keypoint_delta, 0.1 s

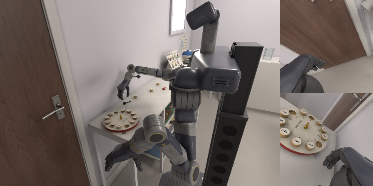R -144 543 1106, 0 100 0, -67 0 -74, 46, tips 15 16 124, 24 78 125, 7 78 125, -10 40 66, -21 39 59. L -74 500 411, 0 100 0, 97 0 -23, 96, tips 15 12 123, 21 -106 124, 4 -106 125, -13 -107 122, -28 -104 102. Base. Camera 1430, -2 42 91, 100 4 0

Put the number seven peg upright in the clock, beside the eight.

R524500545496500497503500503t500500500i500501500m500500500r500500500l500500500 B500500500
